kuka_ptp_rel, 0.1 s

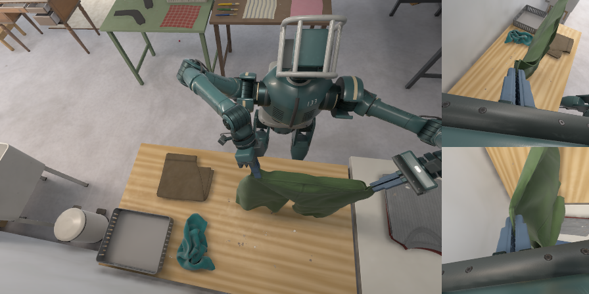R joints 156 36 -125 93 -45 65 -42, 477 -130 1343, 45 35 -82, -89 14 -43, 3. L joints 101 59 -56 90 122 -81 -28, 479 216 1348, 35 -75 -56, -93 -35 -10, 3. Torso joints 438. Base. Camera 715 -135 2035, -41 -17 -90, -15 98 -11

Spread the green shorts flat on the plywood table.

R: GRIP(0.1)
L: GRIP(0.0)
